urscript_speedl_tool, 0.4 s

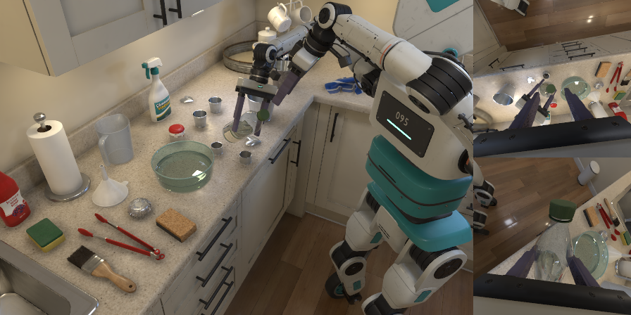R 28 659 1002, -24 87 -43, -90 -37 -24, 74. L 129 477 910, -38 89 24, -50 2 -87, 64. Camera 807, 0 61 79, 100 1 0

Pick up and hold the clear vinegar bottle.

speedl(in_tool([0.094, 0.010, -0.011, -0.39, 0.47, 0.33]), a=5) # right
rq_move(128) # right
speedl(in_tool([-0.012, -0.003, 0.024, 0.03, -0.06, 0.12]), a=5) # left
rq_move(128) # left
